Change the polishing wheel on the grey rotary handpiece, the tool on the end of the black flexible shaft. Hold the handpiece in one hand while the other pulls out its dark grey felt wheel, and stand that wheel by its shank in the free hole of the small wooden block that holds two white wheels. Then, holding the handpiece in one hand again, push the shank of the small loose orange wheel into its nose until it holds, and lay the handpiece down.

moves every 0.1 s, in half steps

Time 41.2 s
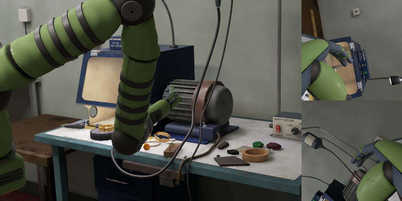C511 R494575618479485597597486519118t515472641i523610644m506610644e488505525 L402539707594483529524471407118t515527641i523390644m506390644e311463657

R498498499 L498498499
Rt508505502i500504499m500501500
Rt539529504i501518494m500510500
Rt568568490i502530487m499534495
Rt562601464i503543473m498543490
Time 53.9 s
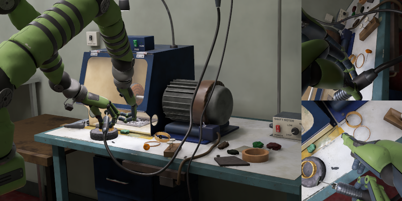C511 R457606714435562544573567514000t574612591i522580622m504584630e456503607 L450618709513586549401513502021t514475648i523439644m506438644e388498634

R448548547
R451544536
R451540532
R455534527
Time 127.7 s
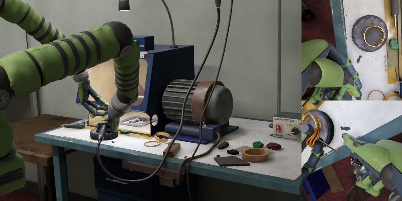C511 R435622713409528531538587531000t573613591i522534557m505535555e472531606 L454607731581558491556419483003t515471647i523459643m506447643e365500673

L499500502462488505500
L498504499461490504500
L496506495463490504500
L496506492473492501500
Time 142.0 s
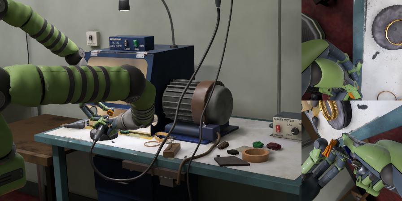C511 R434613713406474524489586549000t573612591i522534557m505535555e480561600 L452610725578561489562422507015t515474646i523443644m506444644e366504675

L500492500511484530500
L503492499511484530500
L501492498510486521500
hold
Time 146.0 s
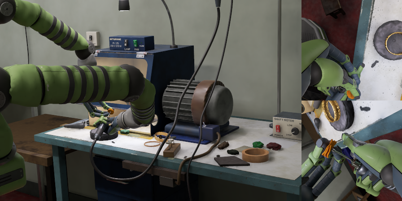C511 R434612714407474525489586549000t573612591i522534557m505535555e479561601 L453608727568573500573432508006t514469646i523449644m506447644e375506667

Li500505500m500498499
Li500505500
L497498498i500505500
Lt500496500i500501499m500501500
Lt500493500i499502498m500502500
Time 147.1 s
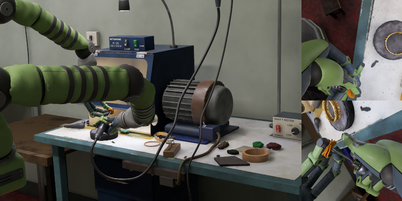C511 R434612714406474524489586549000t573612591i522534557m505535555e479561601 L454608727568573500573432508002t515466646i523453643m506446644e375506667

L500490507t500497499
L499490509
R497500498 L499490509
L499490509t500497500
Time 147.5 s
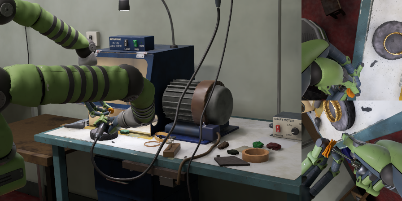C511 R434611715406475523489586549000t573612591i522534557m505535555e478561602 L454607728568573499573432508001t515465646i523453643m506444644e375506667

L499490509t500497500i500502499
hold
Lt500497500
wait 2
L496500499t500498500
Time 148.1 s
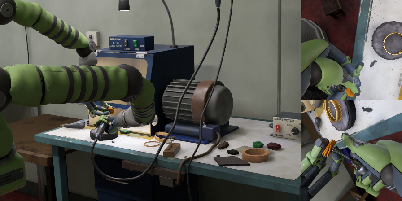C511 R434611715406475523489586550000t573612591i522534557m505535555e478561602 L454607729568573499573432509001t515464646i523453643m506443644e375507667

L495506494t500502500i499499500m500505499
L496506492t500510501i501491501m500500499
Lt500513501i501488501m500497500
Lt500511500i500490500m500495499
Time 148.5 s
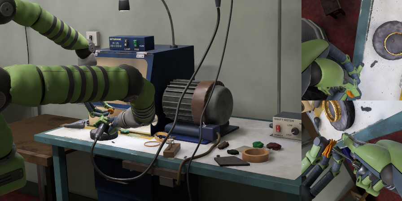C511 R434612714406475523489586549000t573612591i522534557m505535555e478561602 L454608728568573500573432508013t515472647i524445644m506443644e375506667

Lm500496500
Lt500502500m500499500
L497500498
L494502498
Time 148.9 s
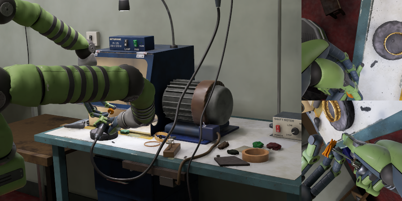C511 R434612714406474524489586549000t573612591i522534557m505535555e478561601 L454608728568573500573432508022t515477647i523440643m506440644e375506667

L491502499t500502500i500498500m500499500
L486496500t500502500
L482488502t500503500i500497500m500497500
L475476505t500504500i500497500m500496500
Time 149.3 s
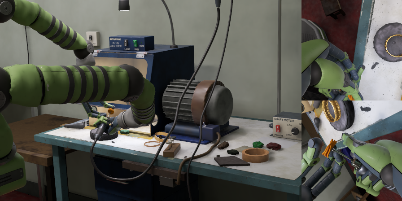C511 R434612714406474524489586549000t573612591i522534557m505535555e478561601 L452608728568573500573432508026t515479647i523438643m506439644e374505667

L468468507m500497500
L461462507t500505500i500496500m500495500
L457460506500502500500t500503500m500497500
R498498499499502494500 L461464507506514499500t500506500i500494501m500495500
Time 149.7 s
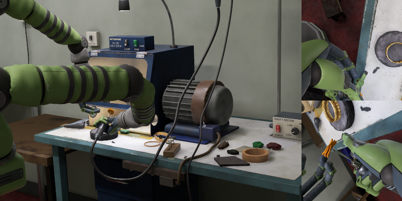C511 R434612714406474524489586549000t573612591i522534557m505535555e478561601 L446602729568573500573432508037t515485647i523433643m506433644e370500667

R499498502497504491500 L469472506512526496500
R498500503494506484500 L475482505519538496500i500497500m500497500
R497500505492506480500 L479486502522542496500
R498500506492508477500 L480488501522544496500
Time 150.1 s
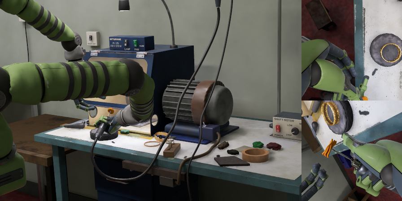C511 R434613715405483527497588547000t573612591i522534557m505535555e479557601 L442599730569572493571431487044t515489647i523429644m506429644e366494667

R499500504491508474500 L480488501522544496500
R501500506490508472500 L480490501523546499500
R501502506489510470500 L481490499523546499500
R500502507487510469500 L482492497523546499500
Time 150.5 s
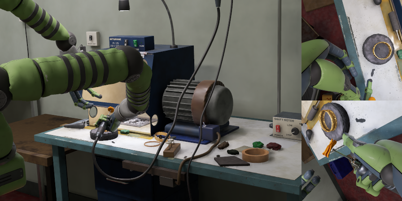C511 R434614717405498532513590542000t573612591i522534557m505535555e479548602 L439598730567573485564433462045t515489647i523429644m506429644e362490666

R500502507488510468500 L483492496523546499500
R503502507488510468500 L483494493524546500500
R503502507489510466500 L483494493524546500500
R504502505488510465500 L484494491523546501500
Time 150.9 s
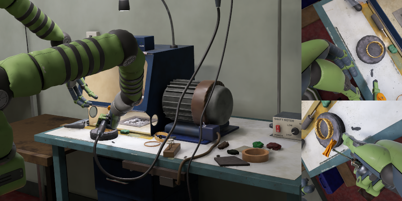C511 R435616718409516537530589535000t573612591i522534557m505535555e475536604 L437597728562575478551440439045t515489647i523429644m506429644e358487666

R505502506488512465500 L485494490523546501500
R505502506487512466500 L488496489523546501500
R507504505487512466500 L488496489525546503500
R506504502488510468500 L487498486525546503500
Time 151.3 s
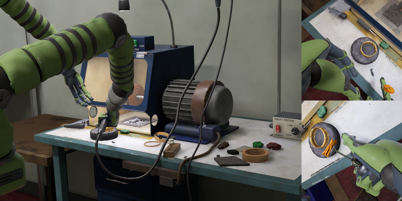C511 R437618720416535541547584527000t573612591i522534557m505535555e468525608 L434597727555579473533449421045t515489647i523429644m506429644e355485666

R506506502488510468500 L489496485525546503500
R506506499490508469500 L490496483525546503500
R506506499489508470500 L490498483525546503500
R506506499489508473500 L493500483527546504500
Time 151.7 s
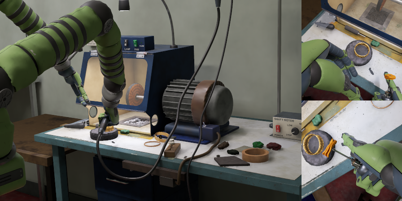C511 R438621720424550542561576520000t573612591i522534557m505535555e458516613 L432597724546584471512461409045t515489647i523429644m506429644e352482666

R506504499491508474500 L492500480527546504500
R506504499492508477500 L495500479527546504500
R504502498492506480500 L493500478527546504500
R504500498495504487500 L494502477527546504500
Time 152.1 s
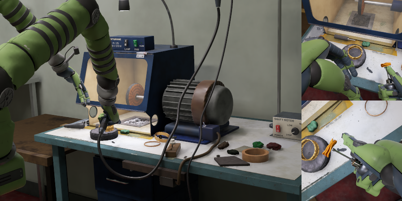C511 R439622720432560543570569514000t573612591i522534557m505535555e448510617 L431598722537589473489475404045t515489647i523429644m506429644e351480665

L497502476528546505500
R501498498 L495502475528546505500
L498502474528546505500
L497504473528544505500
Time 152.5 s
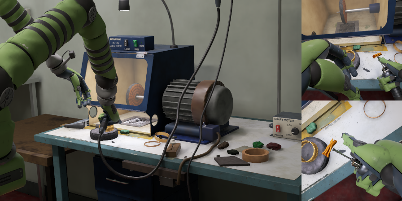C511 R440622720434561543572568514000t573612591i522534557m505535555e446509618 L430599719529593478468488406045t515489647i523429644m506429644e350479663

L500504471529544503500
L500504471529544503500
R499496497498500499500 L502504470529544503500
L500506471529544503500e532498464
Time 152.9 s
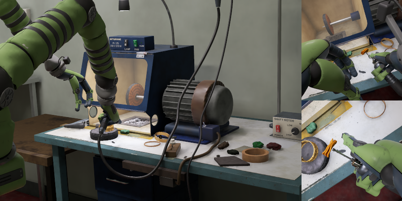C511 R440622720434561543572568514000t573612591i522534557m505535555e446509618 L430600715523596487446501416045t515489647i523429644m506429644e353477659

L502506470531544504500e540500457
L503506468532544503500
L506506467532542503500
L506508467532540503500
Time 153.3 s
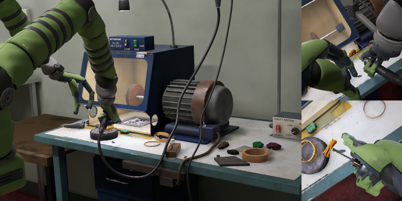C511 R440622720434562543572568513000t573612591i522534557m505535555e445509618 L430601711519598500426515435045t515489647i523429644m506429644e359477651

L507506468533540501500
L508508467533540501500
L508508467533540501500
L508510467533540501500
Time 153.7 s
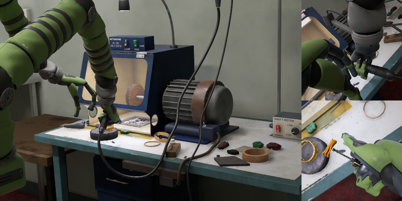C511 R440622720434562543572568513000t573612591i522534557m505535555e445509618 L432603707520597514413524456045t515489647i523429644m506429644e366479643

L510508468533540498500
L513508467533538498500
L513508467534538497500
L514510466536536498500e546530461
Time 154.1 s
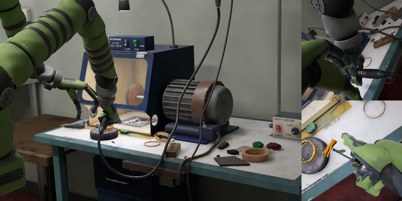C511 R440622720434562543572568513000t573612591i522534557m505535555e445509618 L434604703524594525407530477045t515489647i523429644m506429644e372481638

L516510467537536496500e549532461
L517510468534534497500e545534463
L517508473524526497500
R493496503
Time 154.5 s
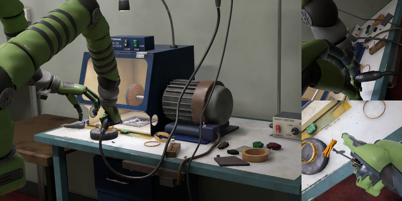C511 R441622719432559544571569515000t573612591i522534557m505535555e449510617 L436605700532588536406535499043t515489647i523429644m504432644e379486632

L509502487m502496500
hold
L506500492m503495500
L506500492502502504500m503494501
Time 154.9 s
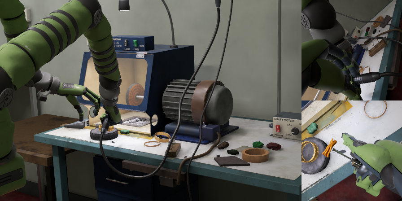C511 R441622719431558543569570516000t573612591i522534557m505535555e450511616 L437605699534586537407536502043t515489647i523429644m506432643e379487632

hold
Lm502494501
Lm502494500
hold
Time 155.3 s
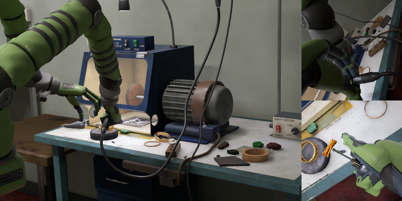C511 R441622720431558543569570516000t573612591i522534557m505535555e450511616 L437606699534586538407536503044t515489647i523429644m507430644e380487632

hold
Lm501494500
hold
Le485490521
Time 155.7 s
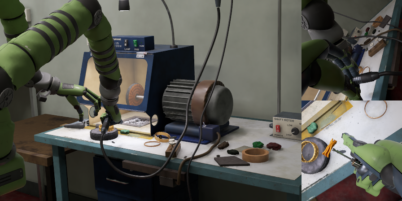C511 R441622720431558543569570516000t573612591i522534557m505535555e450511616 L436606699534586538407536503044t515489647i523429644m507429643e380487632

Lm500495501e465480547
Le449472567
Le444474573
L505498496e442478574
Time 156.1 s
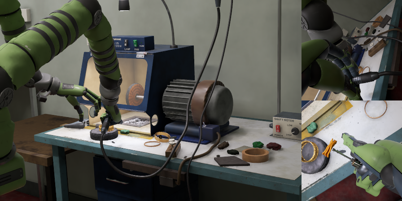C511 R441622720431559542569570516000t573612591i522534557m505535555e450511617 L437606699534586538407536503045t515489647i523429644m506429644e373483640

Le443484572
Le443490572
Lm501496501e444494571
Le446498567
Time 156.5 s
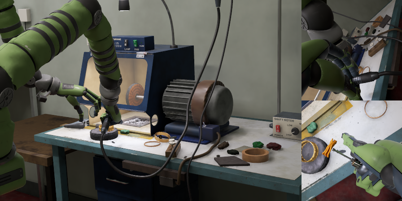C511 R441622720431559542569570516000t573612591i522534557m505535555e450511617 L437606699534586538407536503045t515489647i523429644m506429644e364481652

R498498499498500499500 L498498499500500500500e502502501
Lm501497500
R502498497
Lm500502500
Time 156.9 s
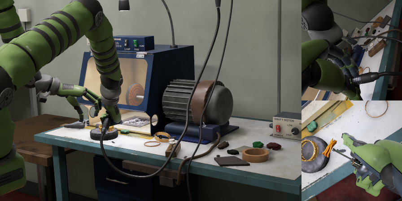C511 R441622719430558541568571516000t573612591i522534557m505535555e451512616 L437606698534586538407536503046t515489647i523429644m507426644e364481652

Lm499502500
Lm499501500
R498496499499502497500 L492504494i500501500m499501499
L480510491503500499500t500495500i500503499m500502499
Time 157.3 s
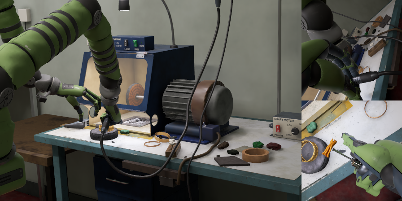C511 R441622720431559542569571516000t573612591i522534557m505535555e450511617 L436606699534586538407536503045t515489647i523430644m506428644e364481652

L481518485509504497500t500499500i500501500m500502500
R501498498 L498522479519510494500t500496501i500503500m500502500
L519526472528516490500t500502500i500499501
R501498498500500500500 L535526471535518488500
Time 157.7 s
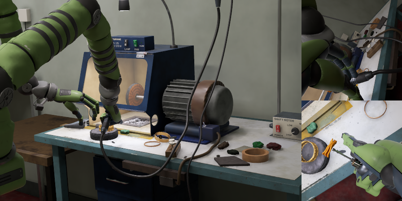C511 R441622720431559542570570515000t573612591i522534557m505535555e449511617 L436610696539581544408538512040t515486647i523431644m506430644e368484651

L543526469538520487500
L545524470540520488500
L536520476533516491500
L523512484522510493500
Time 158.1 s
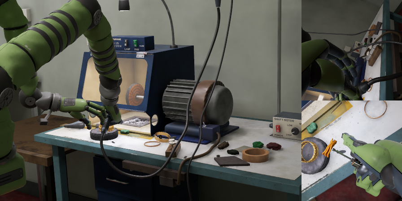C511 R441622720431559542569570516000t573612591i522534557m505535555e450511617 L444613692548568555413539528042t515488647i523431644m506430644e379493647

hold
hold
hold
L500498500502500501500
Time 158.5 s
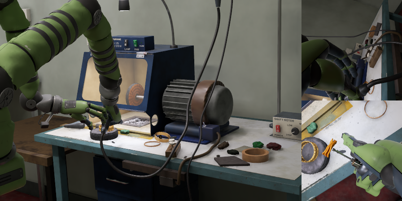C511 R441622720431559542569570516000t573612591i522534557m505535555e450511617 L445613692550566556413540531042t515488647i523431644m506430644e381495646

L512506508510496507500
L525514517519492515500
L533518523521490519500
L532518524518488522500
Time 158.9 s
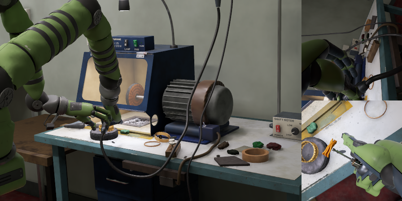C511 R441622720431559542569570516000t573612591i522534557m505535555e450511617 L448615695543564563410531530042t515488647i523431644m506430644e384496642

L528514527514490522500
L522512525508490520500
L514508519504494515500
hold
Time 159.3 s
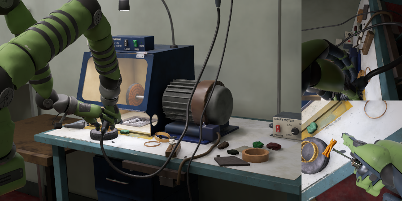C511 R441622720431559542569570516000t573612591i522534557m505535555e450511617 L451618699533565568406519527042t515488647i523431644m506430644e387498637

hold
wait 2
Lt500498500i500503500m500503500
Lt500496500i500506500m500505500
hold
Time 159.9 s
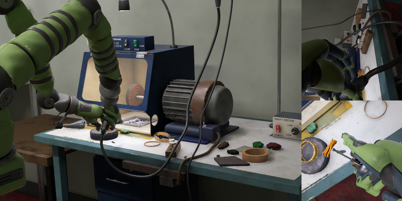C511 R441622720431559542569570516000t573612591i522534557m505535555e450511617 L451618699532565568406519527038t515486647i523433644m506433644e387498637

Lt500496500i500506500m500505500
Lt500496500i500506500m500505500
Lt500496500i500506500m500505500
Lt500501500i500503500m500505500
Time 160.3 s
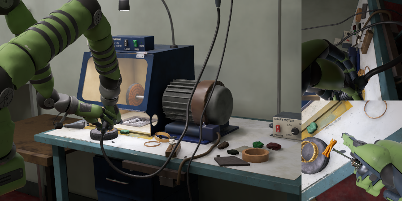C511 R441622720431559542569570516000t573612591i522534557m505535555e450511617 L451618699532566568406519527027t515482647i523440645m506439644e387498637

Lt500495500i500504498m500501499
Lt501481500i498512495m500504497
Lt502467499i497518492m500508496
Lt502464498i497521491m500510496
Lt503465497i497523490m500512496
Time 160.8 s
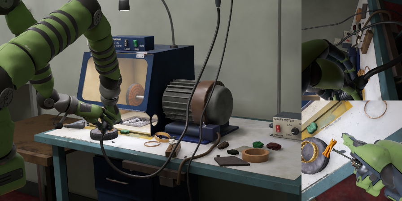C511 R441622720431559542569570516000t573612591i522534557m505535555e450511617 L451618699532566568406519527022t514477647i523441644m506440643e387498637

hold
hold
Lm499512495
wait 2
R497496498500500500500i501506498m500502499
R498494496i500504504m500501510
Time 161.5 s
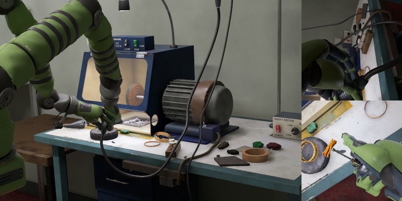C511 R441622720431558542569571516000t573612591i522534557m505535555e450511616 L451618699532565568406519527022t514478647i524441644m506440644e387498637

R498492496i500506516m500503518
R498492496i499509521m500507526 Lt504466497
R498492496i499509519m500508522
R499492497i500508511m500507515
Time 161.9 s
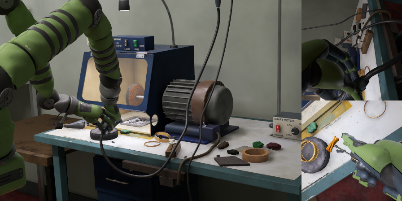C511 R441621719430558542569571516000t573612591i521541579m505540581e450510616 L451618700533565568406519527021t514477647i525442644m506442643e387498637

R501490496i500509511m500510515
R501492496i500511511m500506509
R499492494i501510510
R499492494i500508509m499501503 Lt506467497i495523490
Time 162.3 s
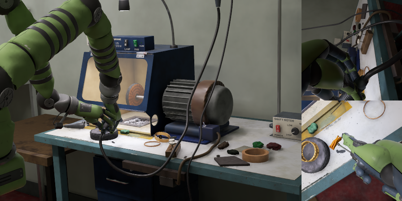C511 R441620719431558542569571516000t573612591i522554594m505548594e450509616 L451618699532566568406519527020t513477647i525442644m506441643e387498637

R499492494m500501503
R501492496i500503506m500502506
R499492497i500501504
R499492497i500501505m500503507
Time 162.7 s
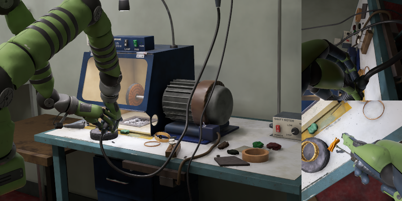C511 R441619718431558542569571516000t573612591i522558602m505550601e450508615 L451618699532566568406519527020t514477647i525441644m506441643e387498637

R498492496i500496499
R498492496i500497500m500504506
R498492496
R498492496i500502504m500505506
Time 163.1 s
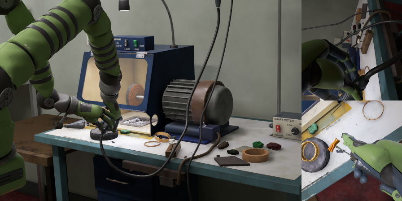C511 R441618718431558542569571516000t573612591i522555603m505554608e450508615 L451618699532566568405519527020t515477647i525441644m506441643e387498637

R498490496i500502503 Lt506467497i494524489m499510496
R499490494i500504505m500506506
hold
R501492496i500506506m500506506
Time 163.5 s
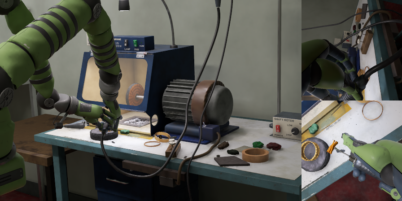C511 R441617717431558542569571516000t573612591i522559608m505561615e450507614 L451618699532566568406519527020t515476648i523441644m505442643e387498637

R501492496i500506505
R501492496i500509506m500507506
Ri500507504m500505504
Ri501510505m500507505
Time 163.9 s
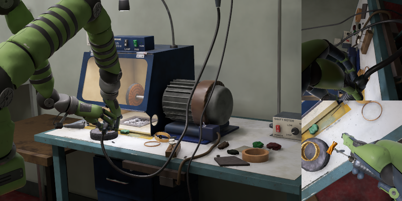C511 R441616717431558542569571516000t573612591i522568615m505568621e450506613 L451618699532566568406519527020t515476648i522441644m505442643e387498637

R498496499i501508504
Ri501510505m500508504
Ri500503502
Ri500503501m500509504 Lt503467496m501508496
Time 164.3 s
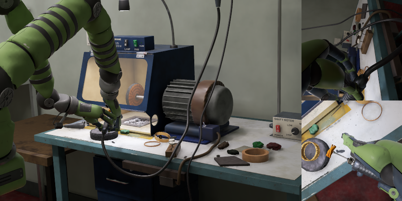C511 R441616717431558542569571516000t573612591i522578621m505577626e450506613 L451618700532566568405519527020t516476648i522440644m505442643e387498637

Ri499500500
Ri500502501m500505503
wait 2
Rm500501500
R501500498
R511504498
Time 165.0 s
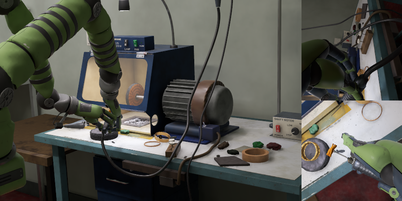C511 R441616717431558542569571516000t573612591i522580622m505584630e450506613 L451618699532566568405519527020t516477647i522441644m506442643e387498637

R525508495
R540498488 Lt502467496
R550484481
R559466470
